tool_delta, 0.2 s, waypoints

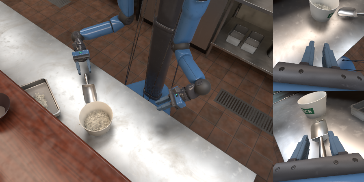R -248 951 774, 26 34 -90, -96 5 -26, 50. L 162 878 515, -78 61 -10, -12 0 99, 24. Camera 1037, 5 83 56, 100 -6 0

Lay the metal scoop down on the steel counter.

R518499466500500500500 L500500500
